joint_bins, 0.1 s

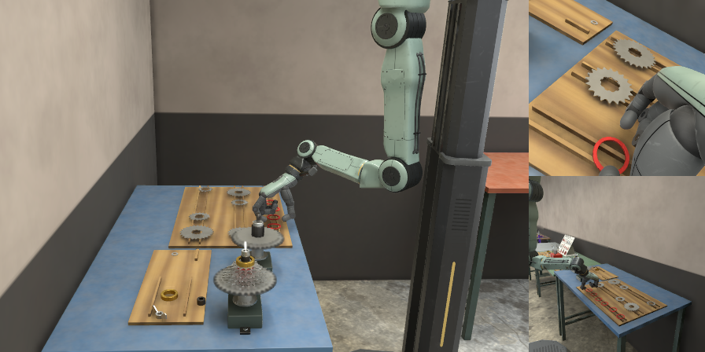R joints 39 -13 108 37 -81 -50, 407 -83 36, -5 22 -97, 97 23 1, 31, tips 21 21 131, 21 91 132, 8 52 90, -13 48 80. Torso joints 752. Base. Camera 298 1452 678, 9 -95 -30, -99 -10 2

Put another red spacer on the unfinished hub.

128 128 126 128 129 127 69 128 128 128 128 128 128 128 128 128 128 128 128 128 128 128 128
